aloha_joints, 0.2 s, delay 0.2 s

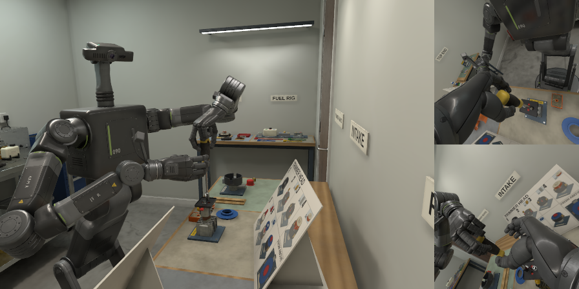R joints 32 44 -40 130 51 -26 96, 394 -3 1182, -7 100 -5, 100 8 0, 61, tips 15 9 125, 21 84 125, 4 85 125, -12 85 121, -27 87 109. L joints 96 32 -73 90 129 -93 -61, 386 73 1205, 0 1 -100, 60 80 0, 34, tips 15 -22 124, 24 -69 125, 6 -73 125, -9 -41 58, -22 -40 52. Torso joints 383. Base. Camera 928 -793 1420, -48 85 -20, 87 49 -3
[1.670, 0.562, -1.282, 1.567, 2.247, -1.629, -1.063, 0.35, 0.015, -0.022, 0.124, 0.024, -0.069, 0.125, 0.006, -0.073, 0.125, -0.009, -0.041, 0.058, -0.022, -0.040, 0.052, 0.557, 0.772, -0.703, 2.262, 0.896, -0.461, 1.678, 0.63, 0.015, 0.009, 0.125, 0.021, 0.084, 0.125, 0.004, 0.085, 0.125, -0.012, 0.085, 0.121, -0.027, 0.087, 0.109, 0.383, 0.000, 0.000, 0.000]

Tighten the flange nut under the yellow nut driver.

[1.834, 0.802, -1.441, 1.958, 1.907, -1.151, -0.073, 0.40, 0.015, -0.020, 0.124, 0.024, -0.072, 0.125, 0.006, -0.073, 0.125, -0.010, -0.040, 0.064, -0.021, -0.039, 0.058, 0.558, 0.772, -0.704, 2.260, 0.898, -0.460, 1.677, 0.63, 0.015, 0.008, 0.124, 0.021, 0.085, 0.125, 0.004, 0.085, 0.125, -0.012, 0.085, 0.121, -0.027, 0.087, 0.109, 0.383, 0.000, 0.000, 0.000]
